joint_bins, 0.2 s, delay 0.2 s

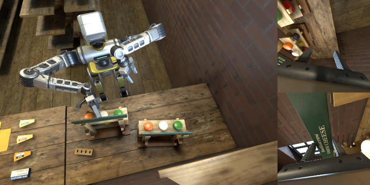R joints 127 39 -126 125 6 -66 27, 550 -113 363, 98 18 1, 1 0 -100, 55. L joints 143 31 -103 111 -64 104 123, 359 154 372, 28 33 -90, -77 64 0, 69. Torso joints 404. Base. Camera 808 -2 1119, -40 18 -90, 34 94 4

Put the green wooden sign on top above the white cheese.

125 130 130 128 126 128 124 105 128 128 128 128 128 128 128 160 128 128 128 128
